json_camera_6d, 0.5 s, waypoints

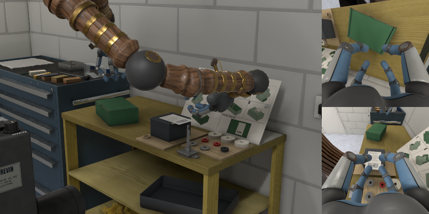R 122 -22 1579, -65 21 73, 70 52 48, 37, tips 0 -28 179, 28 0 179, 0 28 179, -28 0 179. L -216 -143 2009, 15 98 -8, -99 16 4, 60, tips 0 40 179, 40 0 179, 0 -39 179, -40 0 179. Base. Camera 573, 0 -96 -27
{"right": {"position": [0.122, -0.022, 1.579], "rotation": [0.283, -0.826, 0.487, 0.702, 0.525, 0.482], "gripper": 0.037, "thumb": [0.000, -0.028, 0.179], "index": [0.028, 0.000, 0.179], "middle": [0.000, 0.028, 0.179], "ring": [-0.028, 0.000, 0.179]}, "left": {"position": [-0.216, -0.143, 2.009], "rotation": [-0.051, -0.076, -0.996, -0.987, 0.157, 0.038], "gripper": 0.060, "thumb": [0.000, 0.040, 0.179], "index": [0.040, 0.000, 0.179], "middle": [0.000, -0.039, 0.179], "ring": [-0.040, 0.000, 0.179]}, "base": [0.000, 0.000, 0.000]}

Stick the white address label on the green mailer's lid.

{"right": {"position": [0.132, 0.039, 1.571], "rotation": [0.327, -0.821, 0.469, 0.674, 0.550, 0.493], "gripper": 0.037, "thumb": [0.000, -0.028, 0.179], "index": [0.028, 0.000, 0.179], "middle": [0.000, 0.029, 0.179], "ring": [-0.028, 0.000, 0.179]}, "left": {"position": [-0.216, -0.143, 2.009], "rotation": [-0.051, -0.076, -0.996, -0.987, 0.157, 0.038], "gripper": 0.060, "thumb": [0.000, 0.040, 0.179], "index": [0.040, 0.000, 0.179], "middle": [0.000, -0.040, 0.179], "ring": [-0.040, 0.000, 0.178]}, "base": [0.000, 0.000, 0.000]}
